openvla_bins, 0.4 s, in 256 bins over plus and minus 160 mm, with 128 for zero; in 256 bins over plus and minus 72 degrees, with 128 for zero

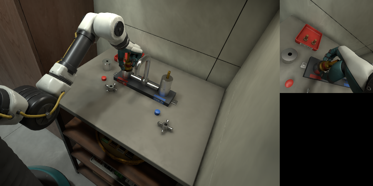R -52 -117 712, -11 71 69, 67 -47 58, 35, tips 15 22 124, 24 72 126, 6 72 126, -10 42 58, -22 41 52. Base. Camera 500, 11 -71 -70

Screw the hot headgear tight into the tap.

128 128 128 138 70 70 92 128 128 128 127 128 128 129 128 128 128 127 131 128 127 130 128 128 128
